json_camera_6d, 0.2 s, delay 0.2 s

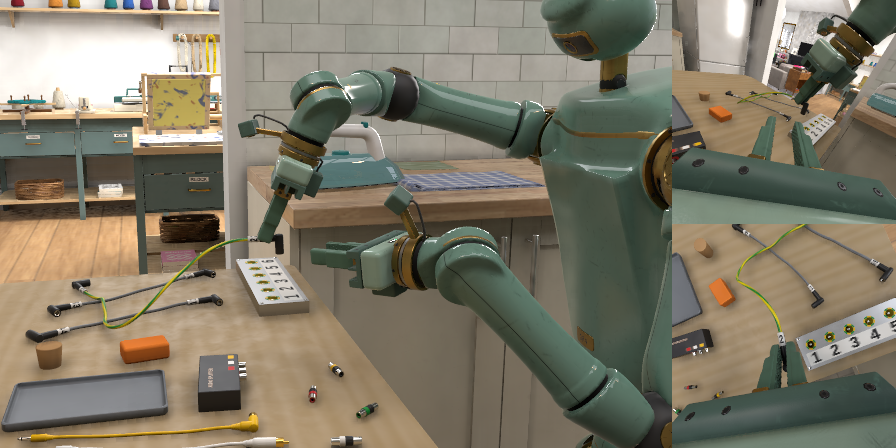R -104 13 1135, -39 90 17, -8 -22 97, 9. L -11 39 1016, -80 -5 60, 60 -23 77, 24. Camera 1192, 1 -98 -21
{"right": {"position": [-0.104, 0.013, 1.135], "rotation": [-0.917, -0.368, -0.156, -0.078, -0.217, 0.973], "gripper": 0.009}, "left": {"position": [-0.011, 0.039, 1.016], "rotation": [-0.098, -0.973, -0.210, 0.596, -0.226, 0.770], "gripper": 0.024}}

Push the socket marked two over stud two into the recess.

{"right": {"position": [-0.126, 0.034, 1.220], "rotation": [-0.887, -0.428, -0.174, -0.087, -0.214, 0.973], "gripper": 0.000}, "left": {"position": [0.012, 0.029, 0.973], "rotation": [-0.098, -0.973, -0.211, 0.597, -0.227, 0.769], "gripper": 0.024}}
